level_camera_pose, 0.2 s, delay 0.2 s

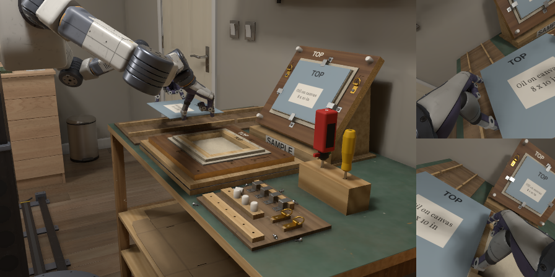R -32 374 1436, -7 99 16, 90 -1 44, 64, tips 16 -8 122, 16 98 125, 7 43 75, -10 40 66, -21 39 60. L -149 373 1673, 8 99 -15, -90 0 -44, 69, tips 12 9 122, 15 -107 123, 7 -43 75, -10 -40 66, -22 -39 60. Base. Camera 493, 0 30 95, 100 0 0
R492594609493599516590499544064t500500500i500500500m500500500r500500500l500500500 L463593668508599485410500456069t500500500i500500500m500500500r500500500l500500500 B500500500

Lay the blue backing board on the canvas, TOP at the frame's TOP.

R492593610493598516590499545062t503500500i501497501l501500499 L463593668508598484410500456068t507500500i502496498r500500499 B500486500
